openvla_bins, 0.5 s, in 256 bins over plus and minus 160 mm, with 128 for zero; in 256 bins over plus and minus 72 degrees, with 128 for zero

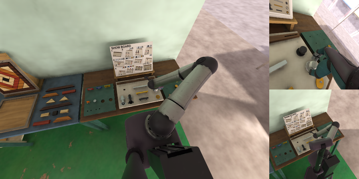R 221 -9 953, 0 50 87, 79 -54 31, 35, tips 16 21 125, 23 71 125, 6 72 125, -10 40 65, -21 39 59. Base. Head -12 60. Camera 1751, 0 -50 -87

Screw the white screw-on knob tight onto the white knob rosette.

126 129 127 128 78 41 89 128 129 128 128 128 128 128 128 128 128 128 128 129 128 129 128 128 128 128 128
